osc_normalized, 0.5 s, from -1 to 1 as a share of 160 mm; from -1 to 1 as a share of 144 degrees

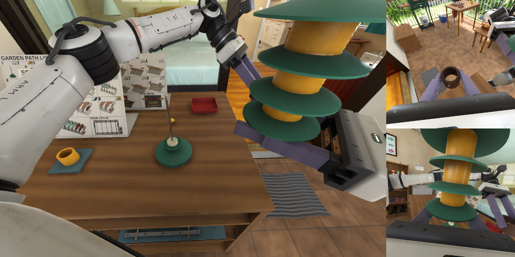R 377 9 315, 19 98 0, 98 -19 0, 77. L 585 -20 271, -6 -74 -67, -100 6 3, 54. Base. Head 21 42. Camera 148 31 466, 69 27 -67, 37 -93 0

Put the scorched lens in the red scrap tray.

[0.000, 0.000, 0.000, 0.000, 0.000, 0.000, -0.21, 0.622, 0.671, -0.366, 0.024, -0.010, 0.240, 0.24, 0.000, 0.000, 0.000, 0.000, 0.000]
